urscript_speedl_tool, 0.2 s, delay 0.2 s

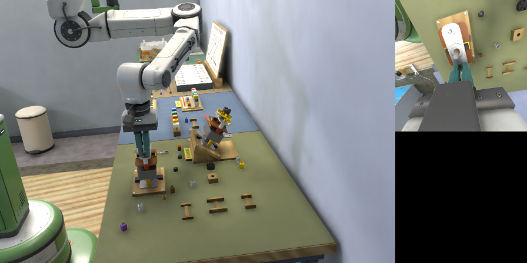R -186 475 962, 0 100 0, 100 0 4, 9. Base. Camera 608, -2 40 92, 100 6 0

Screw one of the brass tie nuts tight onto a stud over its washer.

speedl(in_tool([0.000, 0.000, 0.000, 0.00, 0.00, 0.00]), a=5)
rq_move(190)
set_base([0.000, 0.000, 0.00])
